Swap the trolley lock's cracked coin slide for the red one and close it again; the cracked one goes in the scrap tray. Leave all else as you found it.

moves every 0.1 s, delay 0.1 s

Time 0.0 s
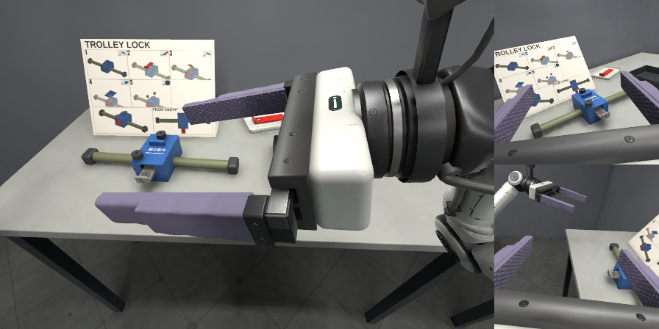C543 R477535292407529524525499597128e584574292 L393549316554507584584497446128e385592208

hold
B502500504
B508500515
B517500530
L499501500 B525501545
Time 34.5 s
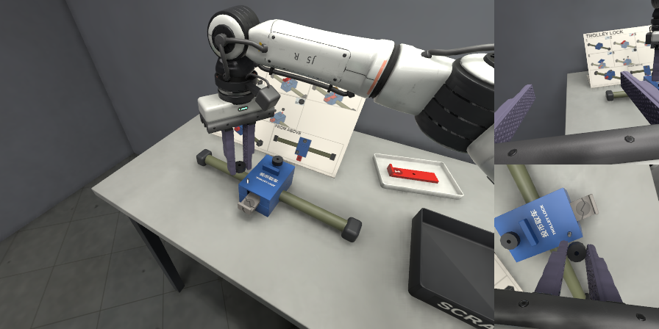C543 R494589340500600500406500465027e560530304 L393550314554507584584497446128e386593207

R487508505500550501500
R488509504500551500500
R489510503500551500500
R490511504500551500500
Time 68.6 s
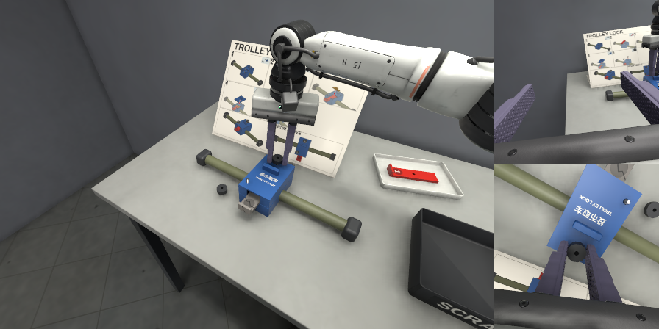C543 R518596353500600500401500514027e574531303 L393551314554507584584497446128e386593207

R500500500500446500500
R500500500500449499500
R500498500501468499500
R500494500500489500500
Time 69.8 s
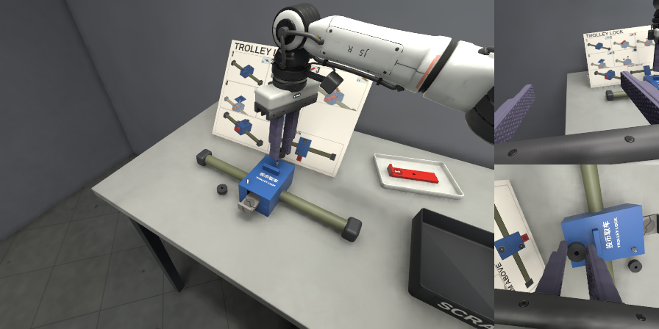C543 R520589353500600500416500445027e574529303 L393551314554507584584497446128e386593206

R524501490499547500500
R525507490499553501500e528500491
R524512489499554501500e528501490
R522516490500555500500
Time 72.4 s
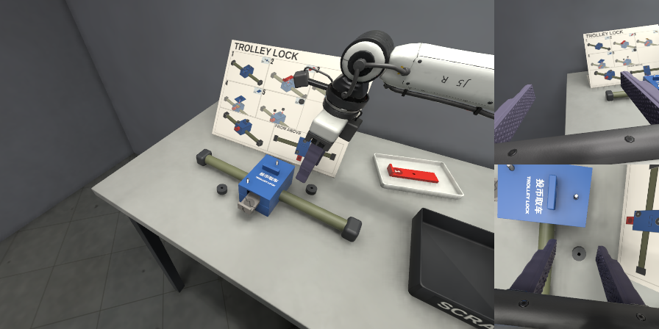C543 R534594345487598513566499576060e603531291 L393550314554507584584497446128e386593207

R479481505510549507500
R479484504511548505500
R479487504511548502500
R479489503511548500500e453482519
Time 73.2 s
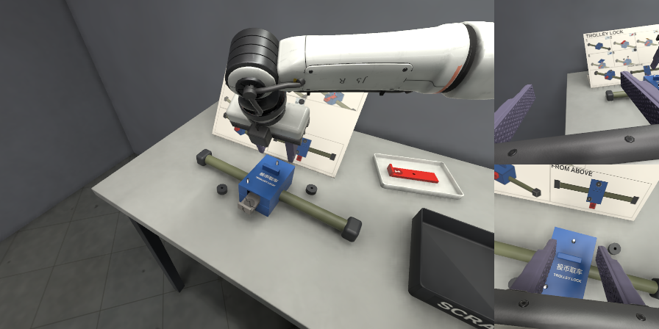C543 R515580348526586543586499450060e574516301 L393546316554507584584497446128e385589208

R498512500
hold
hold
R500505500
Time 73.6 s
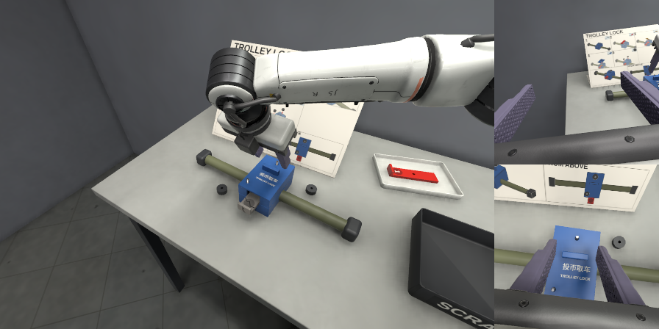C543 R514588347529586543583500445060e568522302 L393551314554507584584497446128e386593206

R500511500
R500515500
R500517499
R500513500
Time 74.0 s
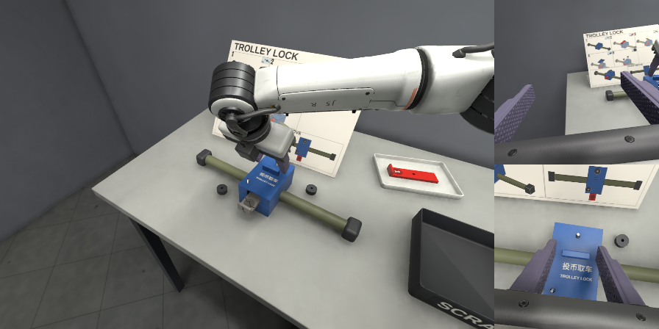C543 R514593347528586543583500445060e568524303 L393551314554507584584497446128e386593207

R500508500
R500504500
hold
hold
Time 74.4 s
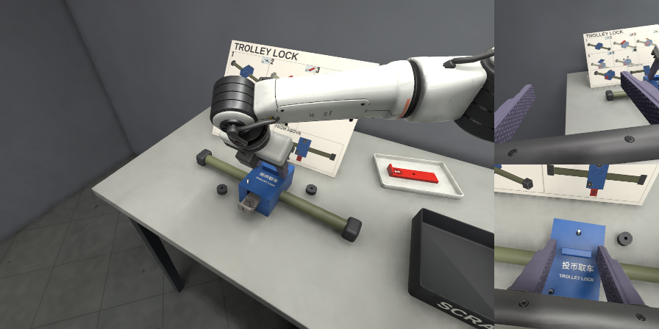C543 R514596347528586543583500445060e568526303 L393551314554507584584497446128e386593207

R500500500500500500479
hold
hold
hold
R500499500
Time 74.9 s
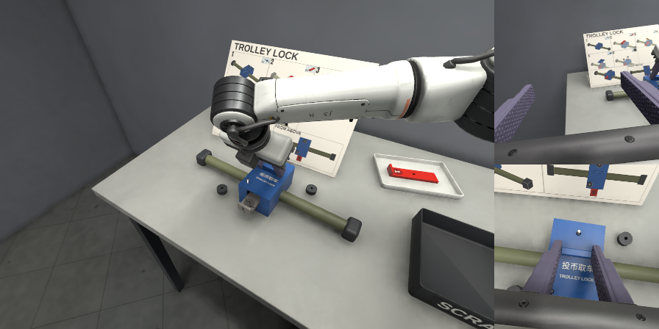C543 R514596347528586543583500445043e568526303 L393551314554507584584497446128e386593207

R500497500
R500493500500500500492
R500490500
R500489500
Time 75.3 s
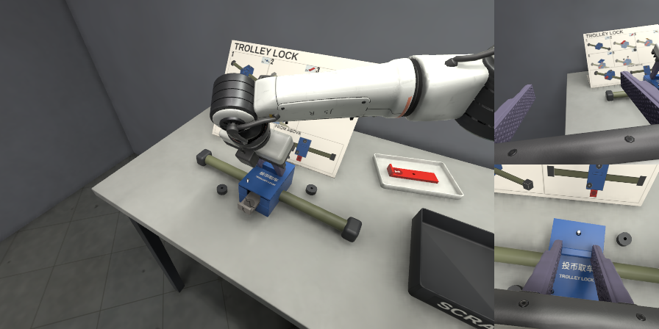C543 R514595347528586543584500445043e568526303 L393551314554507584584497446128e386593207

R500489500
R500489500
R500493500
hold
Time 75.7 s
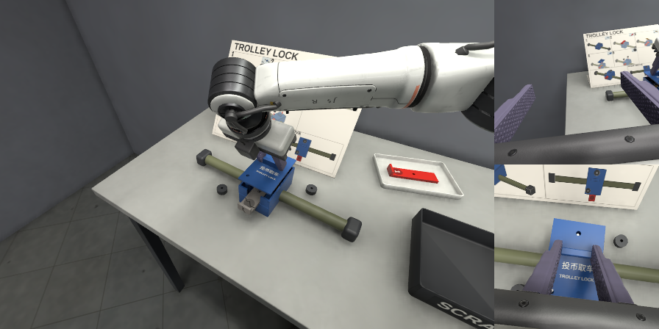C543 R514590347528586543583500445043e568523303 L393551314554507584584497446128e386593207

hold
R501494493
R504489483
R508489468
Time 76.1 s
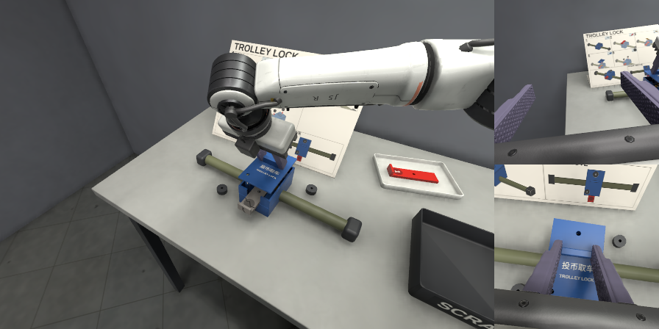C543 R514589346528586543583500445043e568522302 L393551314554507584584497446128e386593206

R511495456e513489495
R511503451e510484494
R512512451e506488495
R511524455
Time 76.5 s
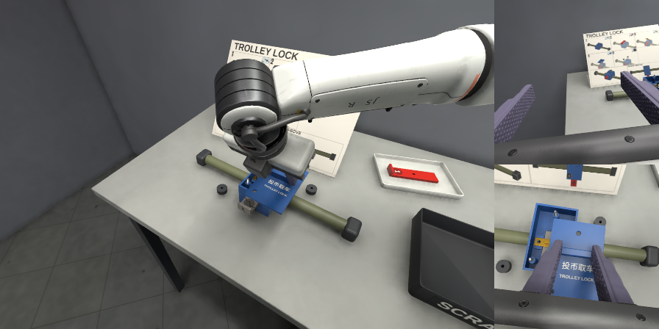C543 R518586329528585544584501445043e574517300 L393550314554507584584497446128e386593207

R509534463
R506542476
R503545487
R501537495
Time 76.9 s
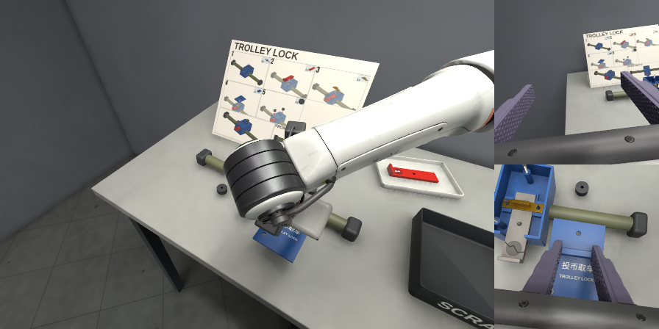C543 R522600314528585544584500445043e573521301 L393550314554507584584497446128e386593207

R500525499500500500516
R500512500
hold
hold
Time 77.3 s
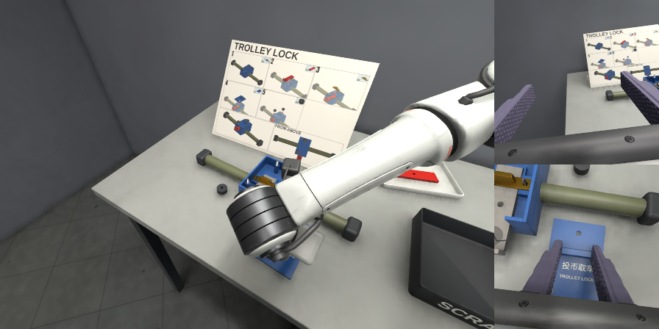C543 R523611313529585543583500445043e571529303 L393550314554507584584497446128e386593207

hold
hold
hold
hold
R500489500
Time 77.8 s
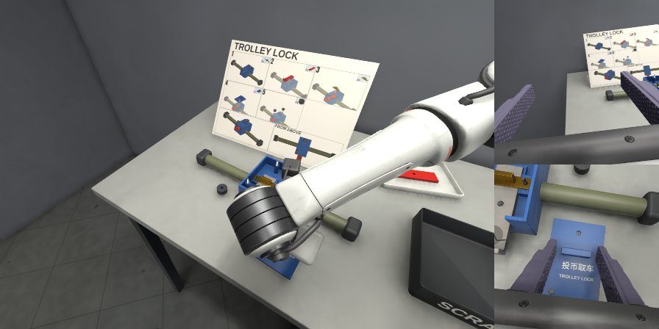C543 R523611312529585543583500445059e571529303 L393550314554507584584497446128e386593207

R499477501500496500461e505481496
R496465508500480500500e523474491
R492459516500463500500e542474484
R489464523500455500500e552478478
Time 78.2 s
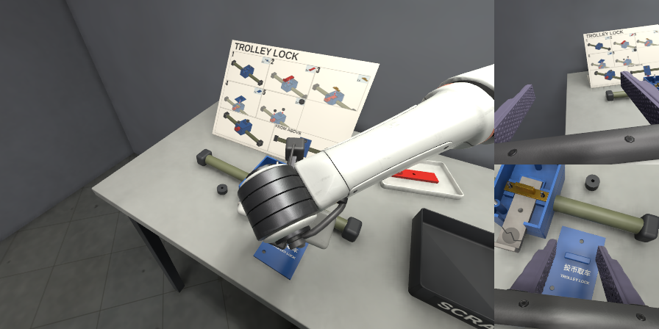C543 R521596315519586548593500463059e575518301 L393546316554507584584497446128e385589208

R487472527500454500500e553485474
R487480529500456500500e548495474
R488486529500459500500e539506479
R488490528500461500500e530509484
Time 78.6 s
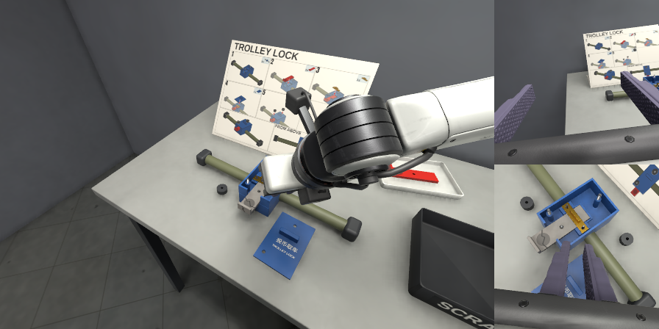C543 R516585327486586549596500528020e597511291 L393546316554507584584497446128e385589208

R489495528500462500500
R489500528501464500500
R490504526501467500500
R494510519501478500500
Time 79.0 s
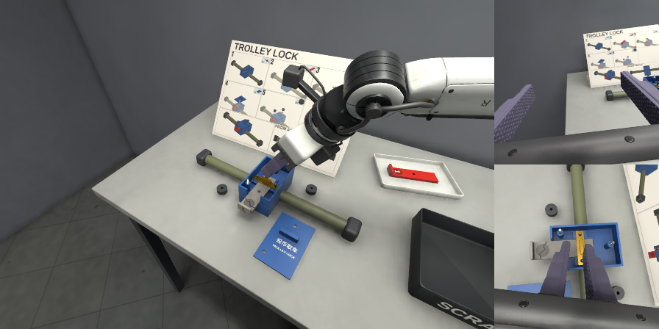C543 R511588339462586534567501574020e606521287 L393551314554507584584497446128e386593207

R496515510501490500500
R499512503
R500505501
hold
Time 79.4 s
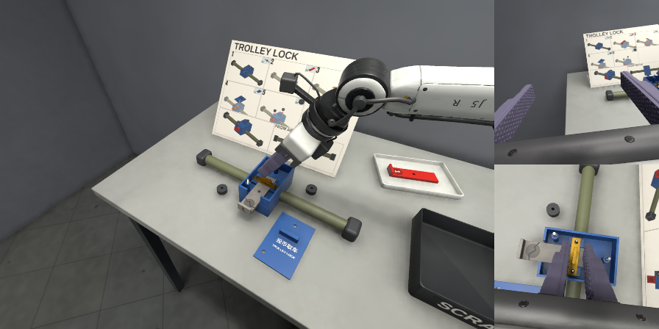C543 R510592343457586528555500583020e605526289 L393551314554507584584497446128e386593206

hold
R500506499
R500511499
R500516499
R500518500
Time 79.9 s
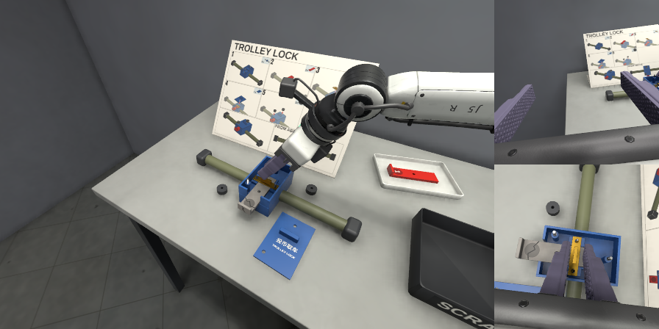C543 R510595343457586529555500583020e605527289 L393551314554507584584497446128e386593207

R500514500
R500509500
hold
hold
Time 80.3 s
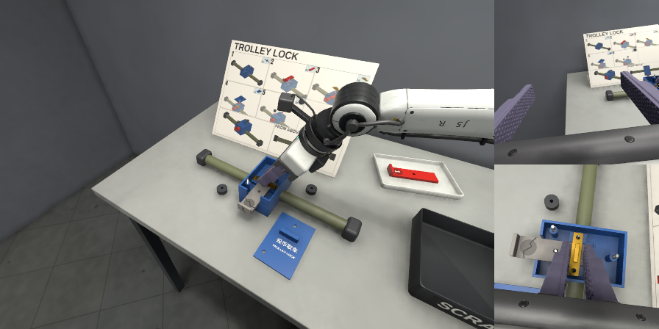C543 R510601342457586529555500583020e605530290 L393551314554507584584497446128e386593207

hold
R500500500500500500480
hold
hold
hold
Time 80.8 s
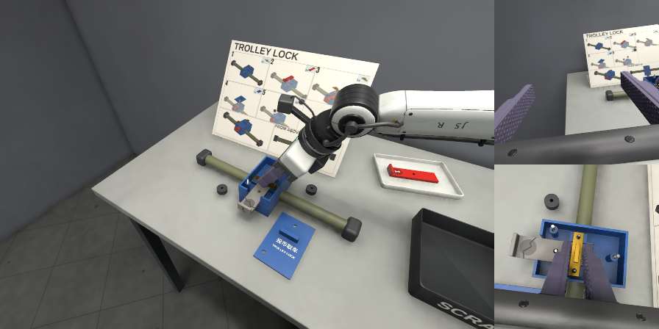C543 R510601342457586529555500583008e605530290 L393551314554507584584497446128e386593207

R500500500
hold
R500498500
R500495500
R500490500
R500485500
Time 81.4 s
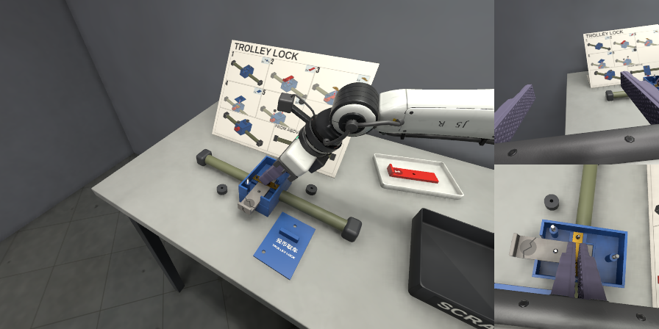C543 R510600342457586529555500583005e605529290 L393551314554507584584497446128e386593206

R500484500e500490498
R500486500
R500491500
hold
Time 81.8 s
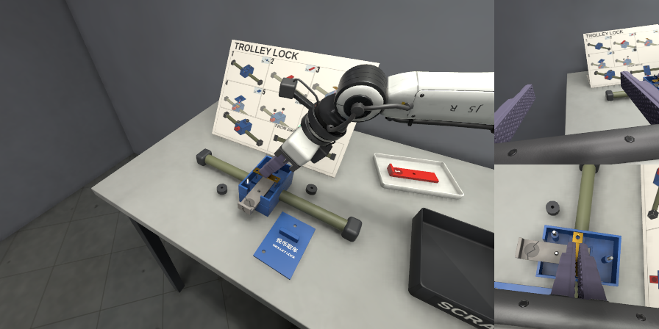C543 R510594342457586529555500583005e605526289 L393550314554507584584497446128e386593207

hold
R500500500
hold
R499496503
R497490508
R492487518
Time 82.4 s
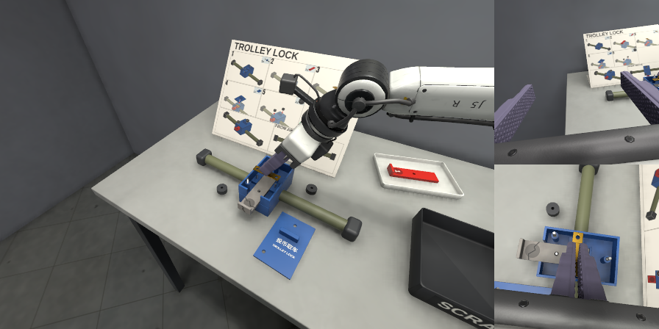C543 R509592343457586529556500583005e605525289 L393550314554507584584497446128e386593207

R487488531
R484496539
R483504542
R485516539
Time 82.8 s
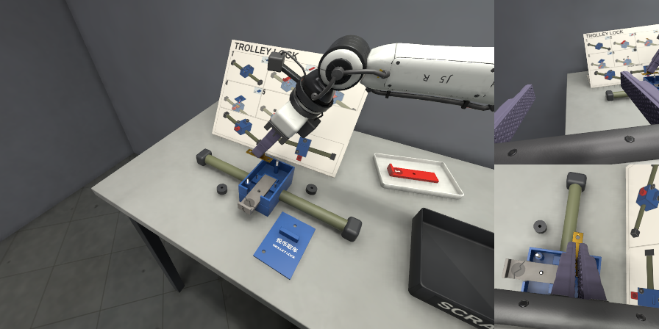C543 R504588355457586528555500583005e596525295 L393550314554507584584497446128e386593207

R487528533
R491538523
R496542512e488519506
R499538504
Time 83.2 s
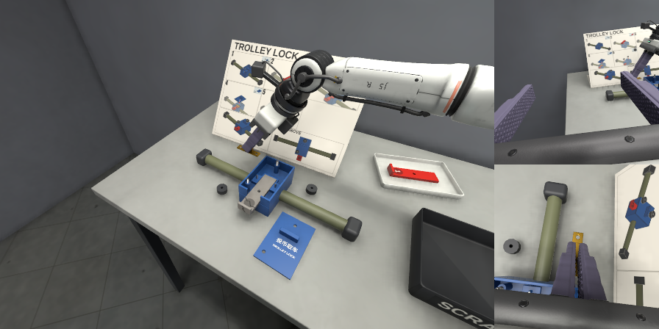C543 R498599369457586528555501583005e584533301 L393550314554507584584497446128e386593207

R500528500
R500516500500500500515
R501506500
hold
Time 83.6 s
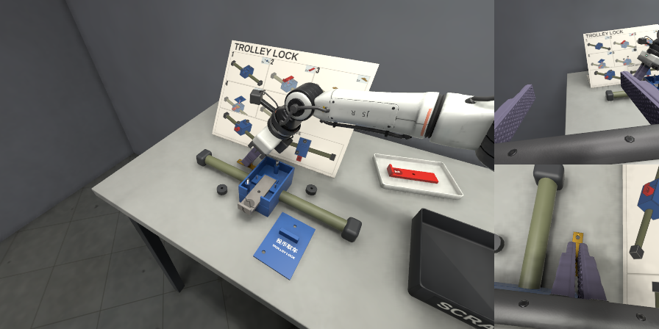C543 R498612370457586528555500583005e582539301 L393551314554507584584497446128e386593206

hold
hold
hold
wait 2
R500491500
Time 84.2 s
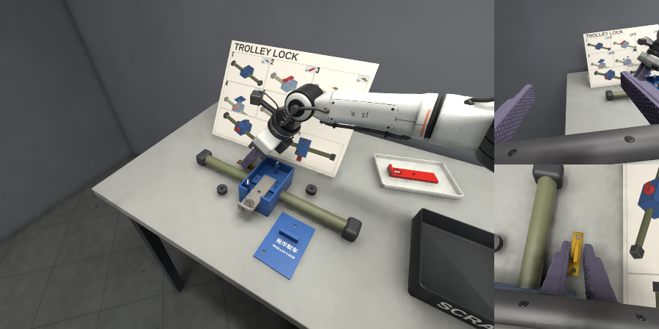C543 R498612370457586528555500583020e582539301 L393551314554507584584497446128e386593207

R500480498500502500531
R500471491500511500500
R500467482500522500500
R500471477500529500500
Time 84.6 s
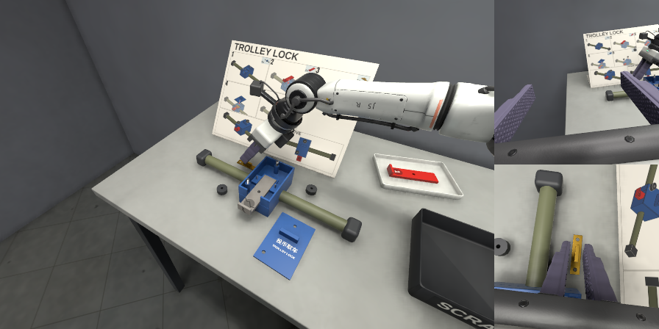C543 R498605368459586531561500579024e584534301 L393551314554507584584497446128e386593206

R501480475500532500500
R501485474499533500500e487477499
R502485470499537500500
R501484464499541500500
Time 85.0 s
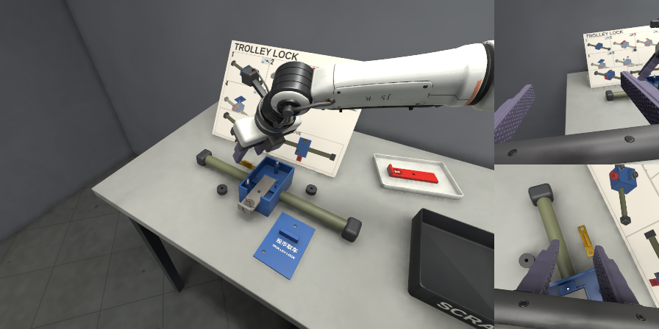C543 R499594358478586546590500544051e582520299 L393551314554507584584497446128e386593207

R502487458499544500500
R502490454499547500500e452482500
R502498453499545500500e451488499
R501506455499538500500
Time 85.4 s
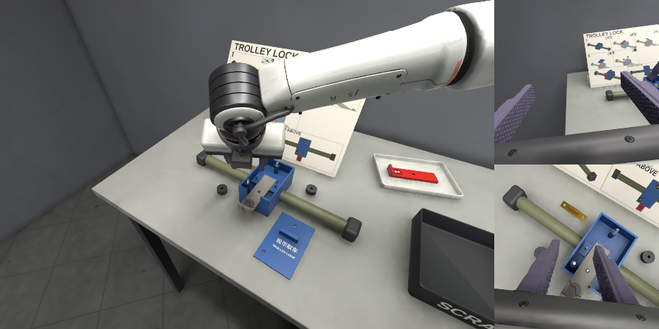C543 R500588340510586550598500481051e566511299 L393551314554507584584497446128e386593207

R500514468499525500500
R500519486499512500500
R500515496
R500507499
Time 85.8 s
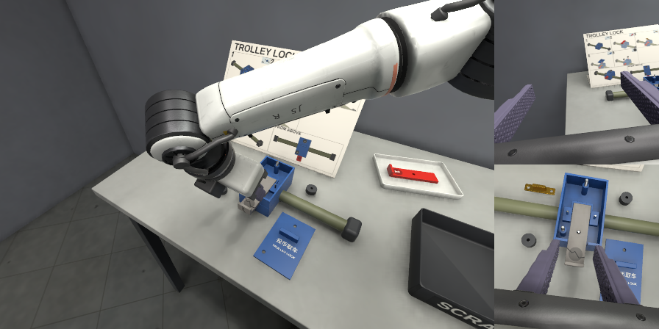C543 R500589327529586542583500444051e552508300 L393546316554507584584497446128e385589208

hold
hold
R500505500
R500511500
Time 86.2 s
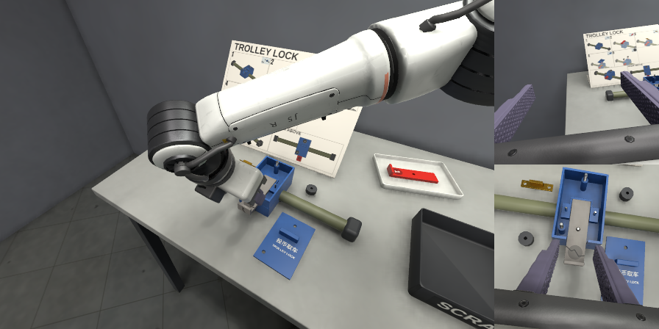C543 R500595326528586542583500445051e552513300 L393551314554507584584497446128e386593207

R500517500
R500520500
R500516500
R500509500
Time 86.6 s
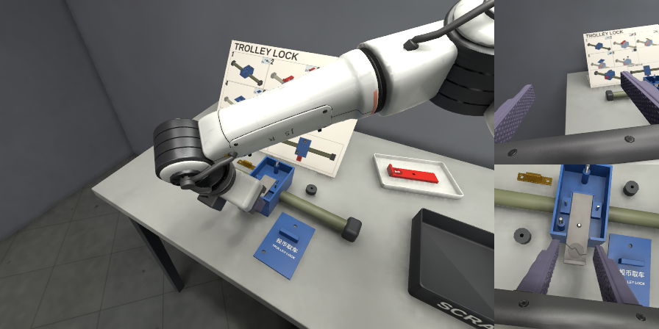C543 R500601327528586542583500445051e551517301 L393551314554507584584497446128e386593207

R499503500
R499501500
hold
R500500500500500500477
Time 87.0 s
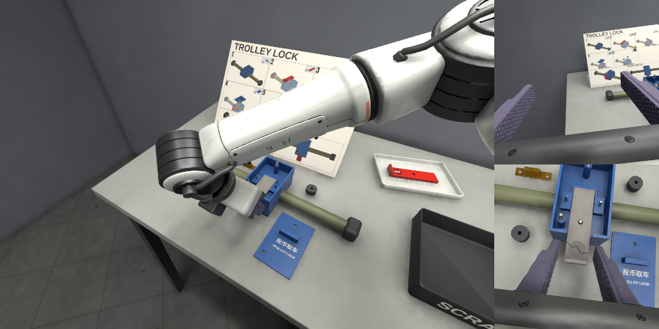C543 R500604326528586542583500445051e551518301 L393551314554507584584497446128e386593207

hold
hold
hold
hold
hold
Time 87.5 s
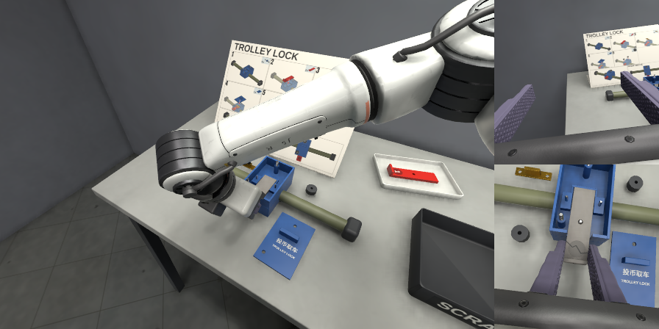C543 R500604326528586542583500445033e551518301 L393551314554507584584497446128e386593207

hold
R500497500500500500492
R501493500
R501485500
R500479500
R500481500
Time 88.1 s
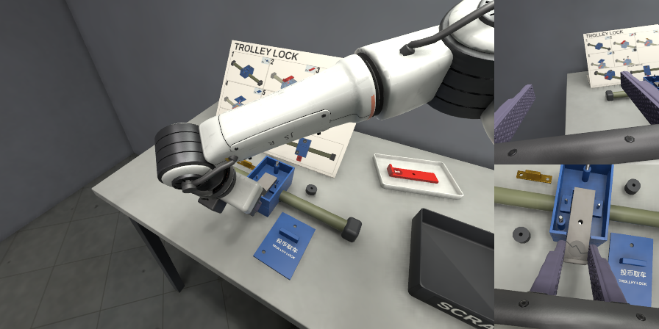C543 R500601326528586542583500445033e552516301 L393551314554507584584497446128e386593207

R500487500
R500494500
hold
hold
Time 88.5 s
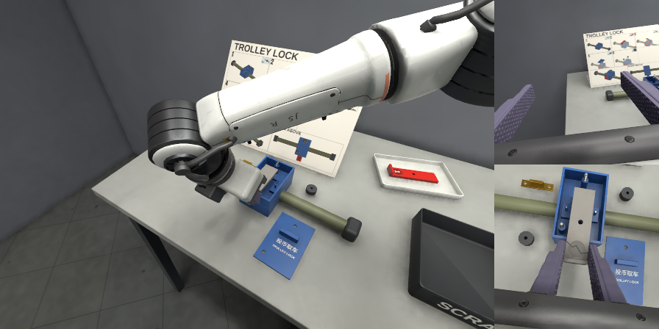C543 R500595326528586542583500445033e553513300 L393551314554507584584497446128e386593207

R509496498
R520493494501502500500
R534492490500506500500
R545494487500510500500
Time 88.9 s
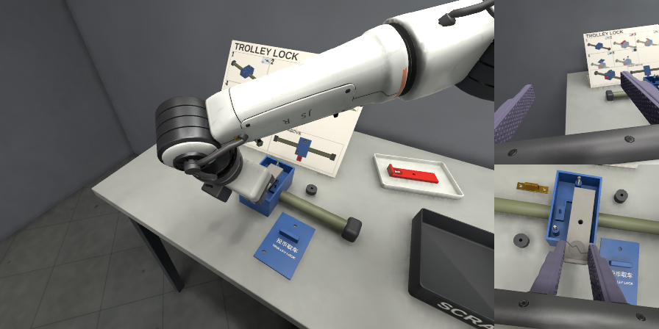C543 R504593325528586542583500444033e557512300 L393551314554507584584497446128e386593206

R550497485500514500500e535492494
R552498483499516499500e534492492
R552499483499517499500
R553500483500518499500
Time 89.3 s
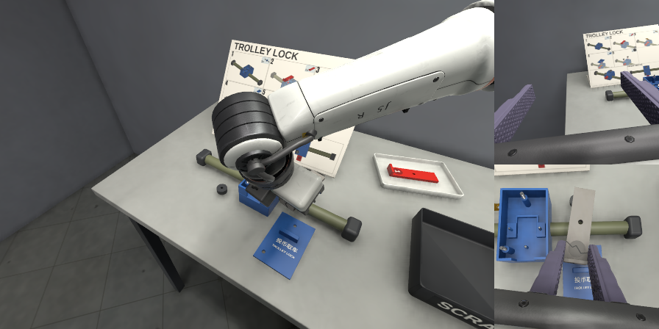C543 R525591319535586536571501429033e572508297 L393550314554507584584497446128e386593207

R553501483500518499500
R552501483499518499500
R551501484499517499500
R552502484500517499500
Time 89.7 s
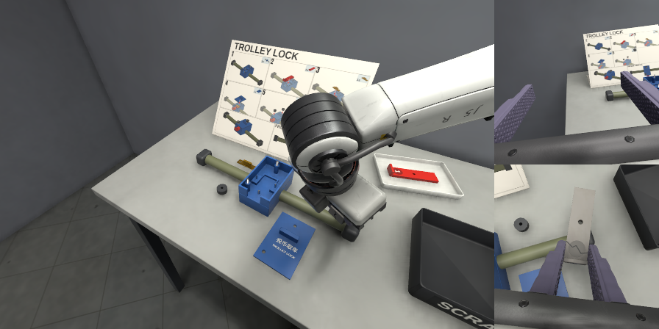C543 R548591312544586525550500413033e590509292 L393550314554507584584497446128e386593207

R551503483500517499500e541503476
R551503483500517499500
R550503483500517499500
R550504483500517499500
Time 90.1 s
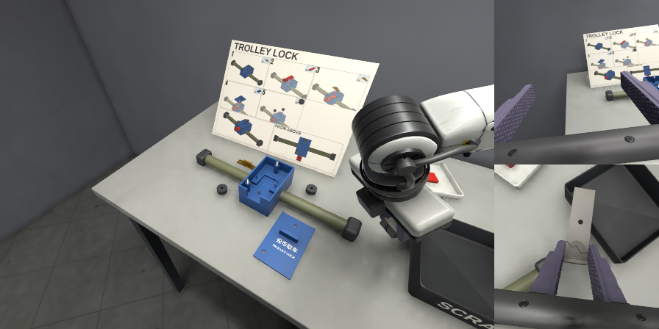C543 R571593305549586513526500403033e608511282 L393550314554507584584497446128e386593207

R550506483500515499500
R547507485500512499500
R536508489500507500500
R524508493500503499500
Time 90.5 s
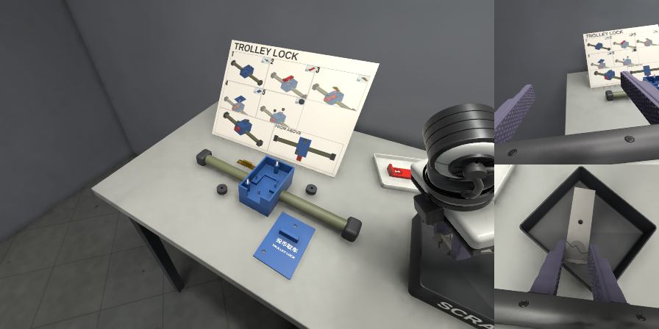C543 R592595297551586502504500400033e625520266 L393550314554507584584497446128e386593207

R512505497
R504502499
hold
hold
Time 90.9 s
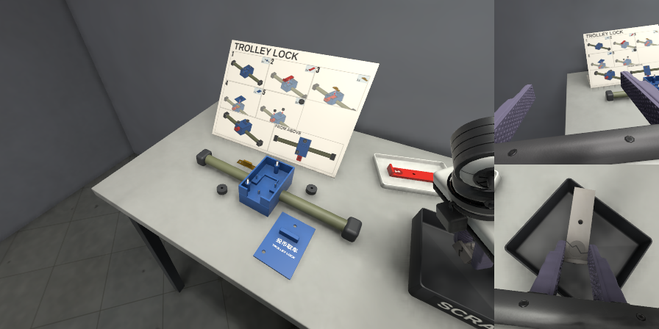C543 R599598296551586501501500400033e629524260 L393551314554507584584497446128e386593207

R497506500e496495505
R494512500500501500500e494497510
R496519500e495502510
R498524500e499507507
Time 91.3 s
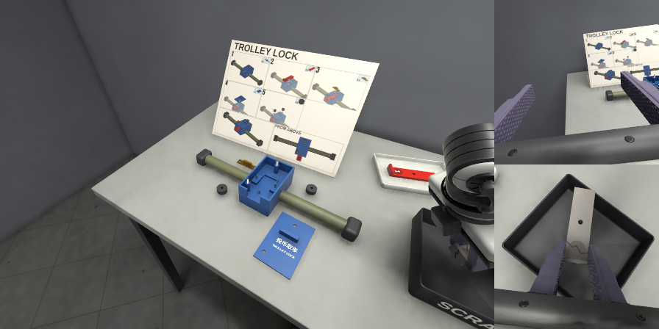C543 R598600295552586500500500400033e627523262 L393550314554507584584497446128e386593207

R500523500e499511506
R500519500e500513504
R500513500e499510503
R500508501500500500518
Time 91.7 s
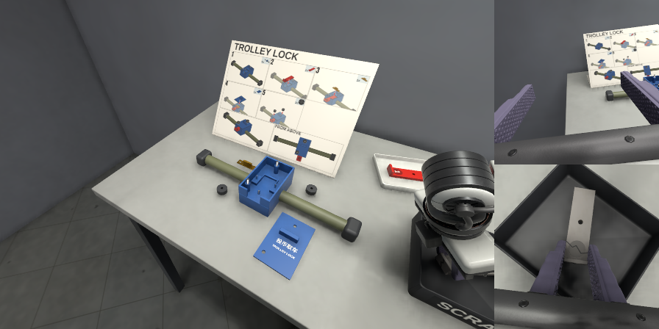C543 R598610295552586500500500400033e627527265 L393551314554507584584497446128e386593206

hold
R500501500
hold
hold
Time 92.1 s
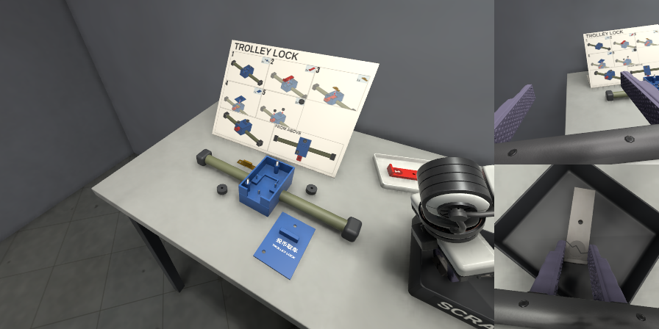C543 R597608296552586499499500400041e626524266 L393546316554507584584497446128e385589208

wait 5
R500501499
hold
hold
R500490499
R501478502500500501500
